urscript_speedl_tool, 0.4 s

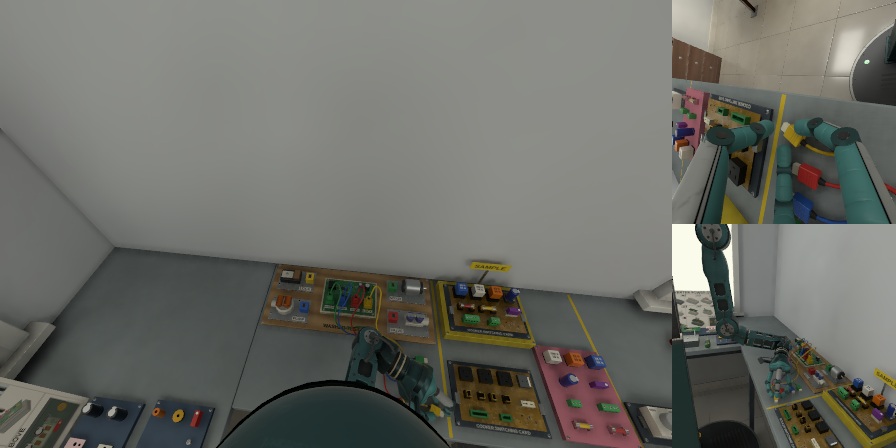R 253 816 123, 57 73 -37, -62 68 39, 28, tips 0 -22 152, 20 11 153, -19 11 152. Base. Camera 845, 0 74 67, 100 0 0

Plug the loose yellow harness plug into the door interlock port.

speedl(in_tool([-0.007, 0.018, 0.010, 0.51, 0.00, 0.01]), a=5)
rq_move(206)
set_thumb([0.000, 0.000, 0.000])
set_index([0.000, 0.000, 0.000])
set_middle([0.000, 0.000, 0.000])
set_base([0.000, 0.000, 0.000])
